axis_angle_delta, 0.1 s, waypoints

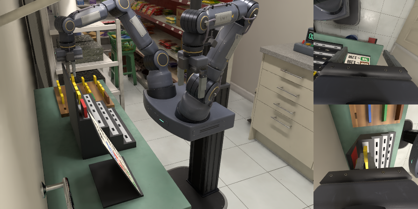R 518 -176 254, 0 0 -100, -100 10 0, 11. L 241 360 331, 0 0 -100, 0 100 0, 110. Base. Camera 788 1098 724, -44 -78 -45, -87 49 0

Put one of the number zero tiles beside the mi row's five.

right position: 0.0 0.0 -1.5; rotation: -0.11 -0.23 -0.97 0.7; gripper: 0.0
left position: 0.0 0.0 0.0; rotation: 0.28 -0.96 0.04 0.1
base: 0.0 0.0 0.0
